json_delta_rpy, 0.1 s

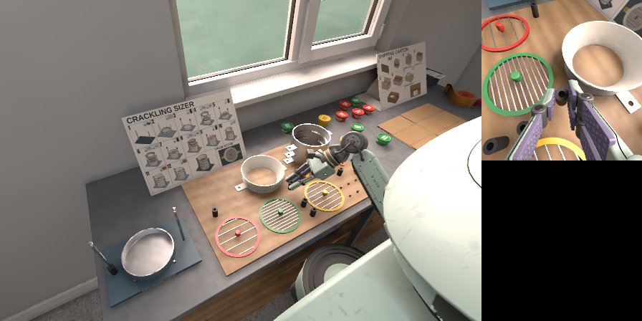R 602 -240 71, 30 61 -74, 90 -44 0, 18. Base. Camera 180 211 736, 64 -35 -69, -48 -88 0

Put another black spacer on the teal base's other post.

{"arm": {"position": {"x": -0.1, "y": 19.4, "z": 12.2}, "rotation": {"roll": -0.2, "pitch": 0.0, "yaw": 1.4}, "grip": 0.07}}
